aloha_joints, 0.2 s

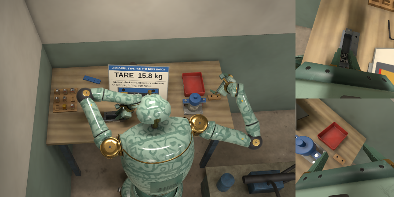R joints 117 127 -71 135 -100 83 -57, 352 -471 196, 71 9 -70, 51 -75 42, 110. L joints 119 17 -106 128 -132 135 135, 375 148 49, 12 55 -83, 98 -22 0, 23. Torso joints 209. Base. Camera -527 264 1841, 47 -16 -87, -28 -96 2
[2.083, 0.293, -1.851, 2.226, -2.310, 2.351, 2.360, 0.21, 2.046, 2.209, -1.245, 2.349, -1.750, 1.448, -1.003, 1.00, 0.209, 0.000, 0.000, 0.000]

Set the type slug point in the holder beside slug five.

[2.102, 0.301, -1.841, 2.229, -2.297, 2.358, 2.346, 0.21, 2.046, 2.210, -1.244, 2.349, -1.750, 1.448, -1.003, 1.00, 0.209, 0.000, 0.000, 0.001]
